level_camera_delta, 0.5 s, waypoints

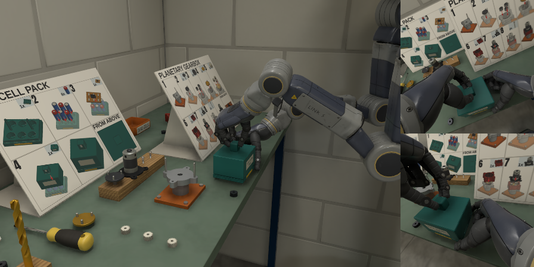R 109 425 905, -28 73 -63, -92 0 40, 60, tips 15 -6 124, 15 95 125, 6 44 75, -10 41 66, -21 39 59. L 89 338 860, 12 95 28, 92 0 -39, 16, tips 13 -31 124, 23 -62 125, 6 -62 125, -10 -43 56, -22 -42 51. Base. Camera 439, 0 34 94, 100 1 0

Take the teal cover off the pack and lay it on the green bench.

R500500500500500500481t501530502i501474500m500500495r500500495l501501495 L500498500500500500485t505471488i498515495m499515493r500500500l500500500
